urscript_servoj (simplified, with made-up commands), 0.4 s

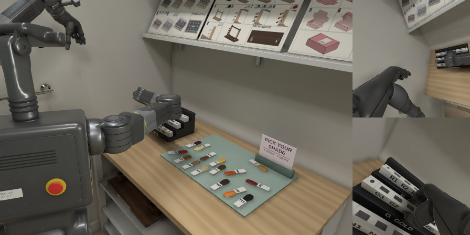R joints 93 51 -95 67 37 -81 93, 626 -544 85, 10 -26 -96, 35 -90 28, 12, tips 16 27 124, 16 63 125, 6 45 63, -10 43 56, -22 42 51. L joints 136 -9 -69 39 88 -90 25, 512 -123 508, 7 -4 -100, -86 50 -8, 96, tips 15 12 123, 21 -106 124, 4 -106 125, -13 -107 122, -28 -104 102. Torso joints 224. Base. Camera -660 -179 650, 87 -30 -39, -31 -95 3
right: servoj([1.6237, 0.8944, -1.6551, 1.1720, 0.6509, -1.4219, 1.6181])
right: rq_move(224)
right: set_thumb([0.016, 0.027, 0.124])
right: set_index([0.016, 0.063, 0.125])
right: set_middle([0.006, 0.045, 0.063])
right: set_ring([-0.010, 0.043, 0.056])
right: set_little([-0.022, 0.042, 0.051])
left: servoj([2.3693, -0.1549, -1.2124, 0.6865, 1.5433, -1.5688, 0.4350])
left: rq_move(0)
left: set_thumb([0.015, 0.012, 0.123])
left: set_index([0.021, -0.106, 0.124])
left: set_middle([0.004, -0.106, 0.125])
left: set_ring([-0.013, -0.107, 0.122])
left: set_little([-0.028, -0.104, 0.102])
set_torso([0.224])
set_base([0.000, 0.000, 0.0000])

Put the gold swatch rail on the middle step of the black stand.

right: servoj([1.6167, 0.8960, -1.6545, 1.1794, 0.6468, -1.4230, 1.6272])
right: rq_move(226)
right: set_index([0.016, 0.065, 0.125])
right: set_ring([-0.010, 0.042, 0.056])
right: set_little([-0.022, 0.042, 0.050])
left: servoj([2.3696, -0.1558, -1.2123, 0.6855, 1.5433, -1.5688, 0.4347])
